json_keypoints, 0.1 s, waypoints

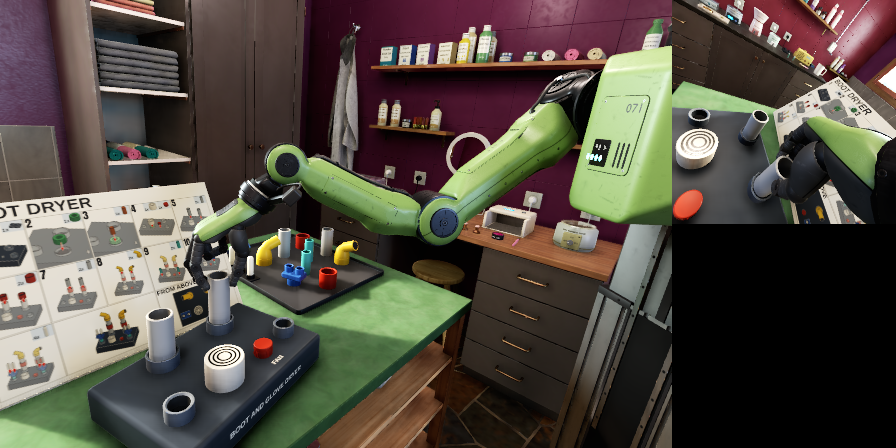R 704 -73 150, 1 2 -100, 98 19 2, 26, tips 15 27 124, 24 68 125, 5 68 125, -10 43 56. Base. Camera 594 493 431, -13 -95 -30, -99 11 7
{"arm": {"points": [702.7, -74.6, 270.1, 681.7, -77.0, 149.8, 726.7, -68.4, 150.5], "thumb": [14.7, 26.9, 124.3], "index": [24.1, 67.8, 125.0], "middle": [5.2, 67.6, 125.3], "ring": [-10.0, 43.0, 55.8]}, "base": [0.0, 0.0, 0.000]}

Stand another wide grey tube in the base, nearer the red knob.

{"arm": {"points": [703.3, -74.7, 258.6, 689.0, -75.7, 138.4, 719.7, -69.9, 138.8], "thumb": [16.7, 58.1, 112.3], "index": [21.6, 50.2, 119.2], "middle": [5.2, 50.8, 118.3], "ring": [-10.0, 43.1, 55.7]}}
